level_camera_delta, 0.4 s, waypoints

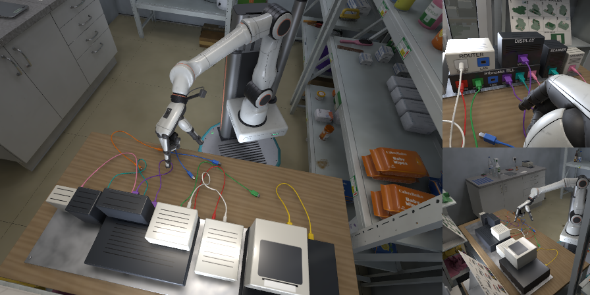R -107 725 471, 33 87 -35, -73 0 -69, 99, tips 22 -16 175, 22 146 177, 8 63 114, -15 56 105, -30 53 103. Base. Camera 810, 5 82 57, 100 -5 0

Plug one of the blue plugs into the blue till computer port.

R499510497500500500493t499507502i499494501m501499492r500500489l500502482 B500500500
